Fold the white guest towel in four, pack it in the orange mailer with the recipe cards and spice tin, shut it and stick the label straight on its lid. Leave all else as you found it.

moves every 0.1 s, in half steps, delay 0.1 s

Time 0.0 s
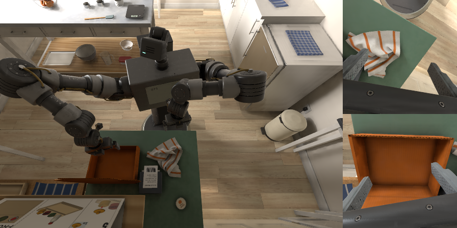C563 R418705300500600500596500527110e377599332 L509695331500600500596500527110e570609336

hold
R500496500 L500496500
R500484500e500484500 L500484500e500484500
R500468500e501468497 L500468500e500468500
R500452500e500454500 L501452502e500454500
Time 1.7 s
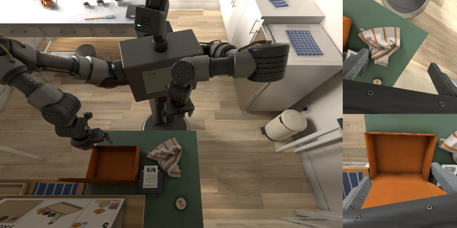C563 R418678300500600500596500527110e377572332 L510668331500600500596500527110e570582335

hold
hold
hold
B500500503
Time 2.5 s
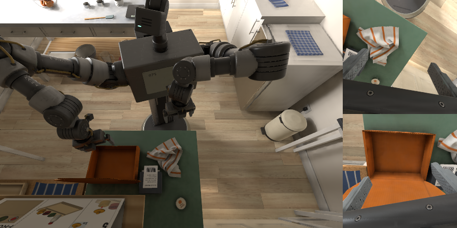C563 R422678297500600500595500530110e380572328 L512668332500600500595500531110e573582339

R503498501 B499500534
B499500539
R502500499 B499500545
R502500499 L501500502 B499500551
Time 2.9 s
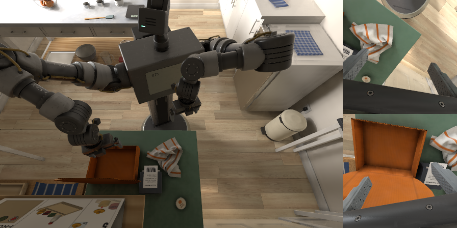C563 R434678291500600500591500541110e389572318 L520668336500600500591500541110e579582349

B498500556
B498500561
B498500566
B498500569
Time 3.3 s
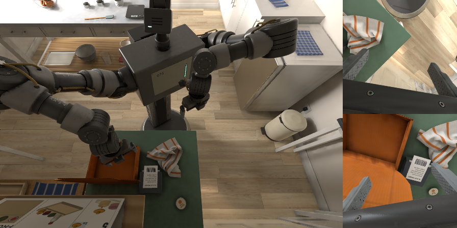C563 R455678285500600500583500555110e406572303 L531668344500600500583500556110e588582366

B498500574
B498500577
B498500582
R503498501 B498500584
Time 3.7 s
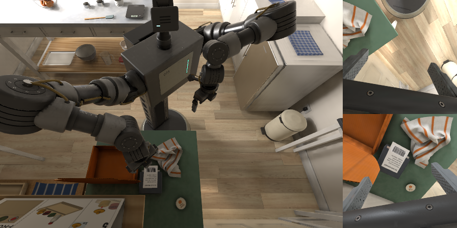C563 R478678282500600500571500570110e423572292 L542668354500600500571500570110e593582384

B498500585
L501500502 B497500588
B497500589
B498500590
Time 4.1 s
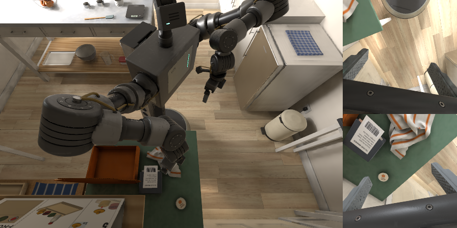C563 R513678286500600500549500587110e461572280 L554668373500600500549500587110e594582419

B498500590
B497500591
B497500591
B498500591
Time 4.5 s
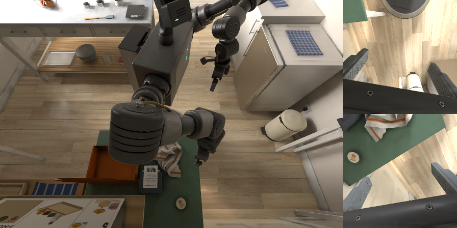C563 R543678297500600500525500597110e494571279 L560668392500600500525500597110e587582447

B498500589
B497500586
B497500585
L498498501 B498500582
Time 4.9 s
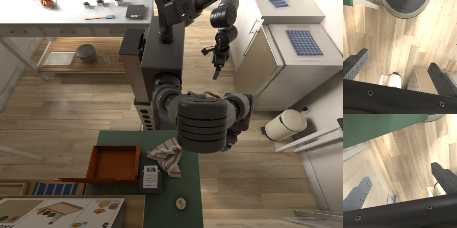C563 R568678316500600500500500600110e525571285 L561668412500600500500500600110e574582472

B498500579
B498500575
L500500500 B498500571
B498500567
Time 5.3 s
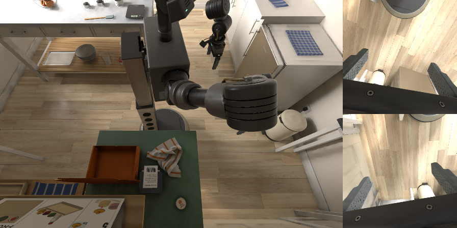C563 R583678334500600500481500598110e545571294 L559668427500600500481500598110e562582486

R497500499 B498500562
B498500557
B498500553
B499500547
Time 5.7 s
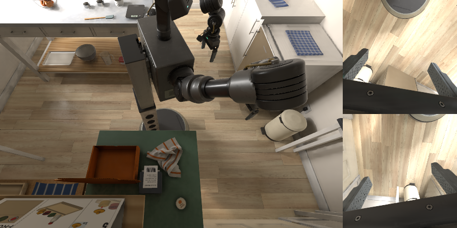C563 R594678353500600500464500593110e564571307 L554668440500600500464500593110e546582499

B499500541
B499500536
R499500498 B499500529
B499500523
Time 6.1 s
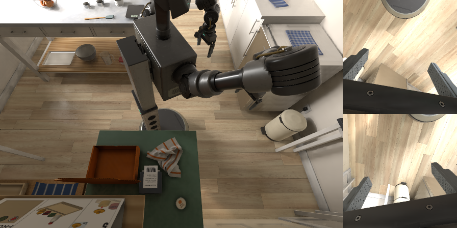C563 R599678366500600500454500589110e575572318 L550668448500600500454500589110e534582506

L501500497 B499500516
R499500498 B500500510
hold
hold
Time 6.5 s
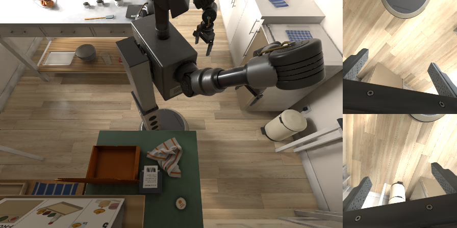C563 R601678371500600500450500587110e580572323 L548668451500600500450500587110e529582509

hold
hold
R500500500499496498493 L499500503500494500494
R512504501501472493500e517524481 L501508517500460500500
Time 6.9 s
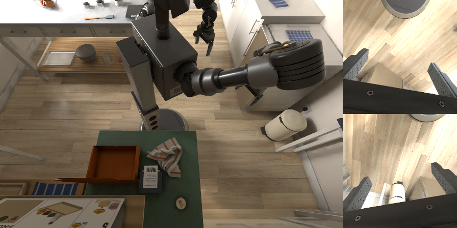C563 R601678370500600500450500587110e580572323 L548668451500600500450500586110e529582509

R524510504500448487486e532548465 L503518534500422500490
R531514505500434482500e530548466 L504522542500402500500
R533514504501430479493 L504522542500398500494
R531510505501430479500 L503520543500396500500
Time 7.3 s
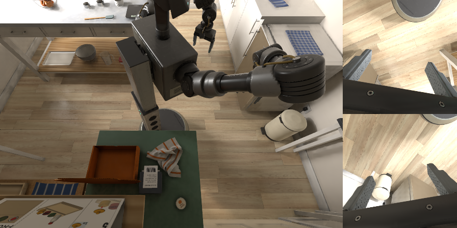C563 R607680371511599503419507558089e585580317 L549672458500600500409500540093e529586515

R527510505501432479493 L501520544500398500494
R528510507501432479500 L501522544500398500500
R530512508501432479493 L503522543500398500495e486510531
R532512507500430480500 L503522543500398500500e477492522
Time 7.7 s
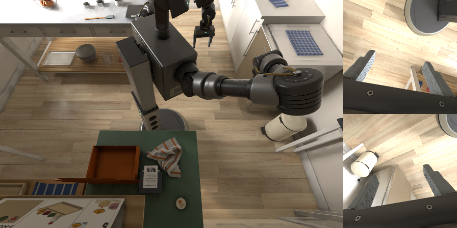C563 R613682373521597512403520514075e586587310 L549677467500600500405500469082e527591523

R529512506500430480493 L503520543502398499494e478494524
R526512508501432479500 L503520543502398499500e484510527
R524510509501432479493 L502520541500398500495e488520532
R526510508501432479500 L503522543500398500500e488520532
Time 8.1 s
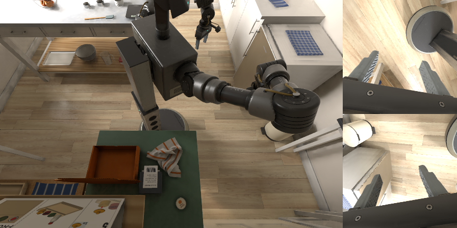C563 R618685374525594523409531473062e587595304 L550680475500600500441500419071e524591527

R528510507501430479493 L503522543500398500494e488522532
R526512508501430479500 L504522542500400500500e486522531
R524512509500430480493 L503520540500400500495
R524512509500430480500 L502520541500402500500
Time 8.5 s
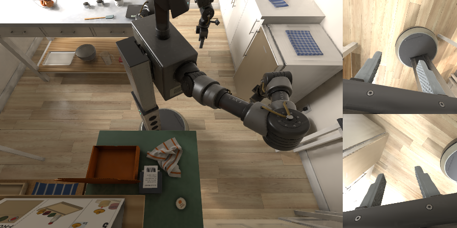C563 R624687376523590538443544431047e586610294 L550685485500600499518500402060e520596535

R523510507501432479493 L502520541501404497495
R523510507501432479500 L503520540499406498500
R520510506502436481500 L503520539499406498495e483516526
R512508503501458488500 L503518539499408498500e483512521
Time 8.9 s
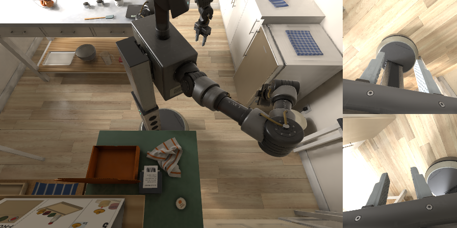C563 R628690377514587547487549414040e587616292 L551690493501600499576499435050e517601541

R504502500500482496500 L503520539499408498495e483498510
L503520539499410498500e483498510
R498498501 L503518539499410498495e483506515
L503518539499410498500e485516520
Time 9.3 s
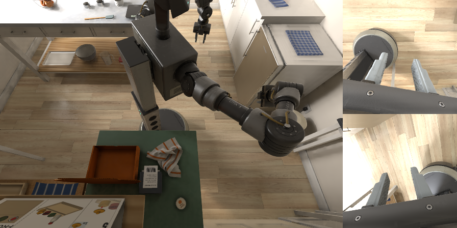C563 R629690377512587548495549413040e587616292 L552694501503600500600497494040e513602544

L502518537499414498500
L502512523500444500500
L500504509500478500500
hold
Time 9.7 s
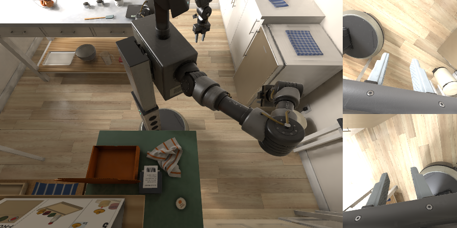C563 R629690377512587548495549413040e587616292 L552696506503600500594497534040e512604547

hold
hold
hold
hold
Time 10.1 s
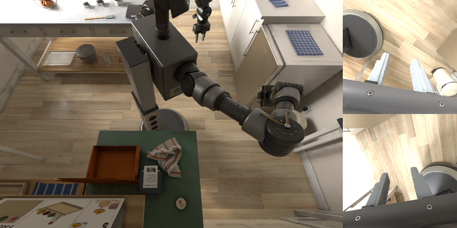C563 R629690377512587548495549413040e587616292 L552696506503600501594497534040e512604547

R501502497502502499500 L500500500
R500504496503504501500
R500506491504506503500
R499508489504508505500
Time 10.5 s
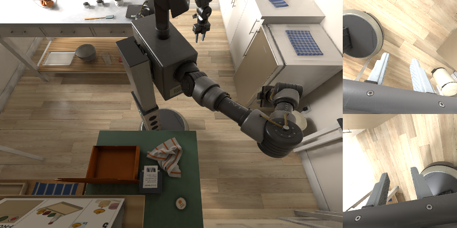C563 R629691376513586549492550414040e587618291 L552696506503600501594497534040e512604547

R499510487505512506500e488524484
R499516487508514507500e486524484
R497518488510516511500e487536482
R496522491510516513500e489546481
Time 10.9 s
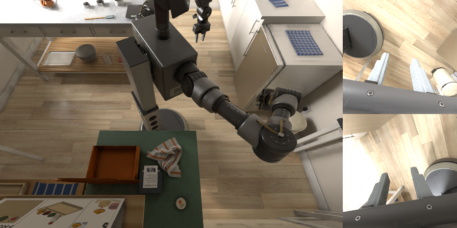C563 R629693374513584552483554417040e585622288 L552696506503600501594497534040e512604547

R493528494513516514500e486552480
R490534502514516516500e490552487
R486534513515516517500e494556492
R482538524516514519500e500538496
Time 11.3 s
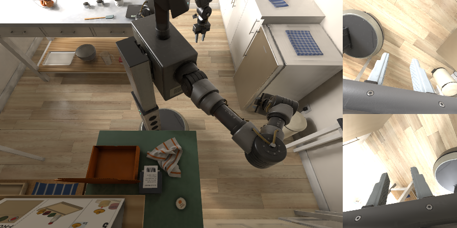C563 R627699374510581558468558425040e582633284 L552696506503600501594497534040e512604547

R479538536518512520500e512486512
R528442579532506498500e523418527
R597242636558500455500e515398526
R590262584538506458500e492414511
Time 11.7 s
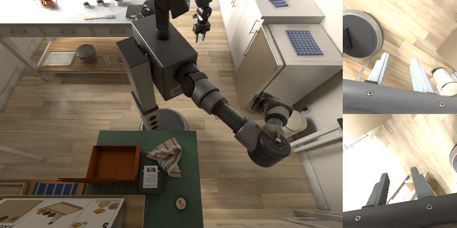C563 R634685390516563576466576444040e585625288 L552696505503600501594497534040e512604547

R543386497511518490500e475446494
R514514454513536536500e475524474
R290846623491468604500e688552684 Le500500500
R264844688491442593500e727536745
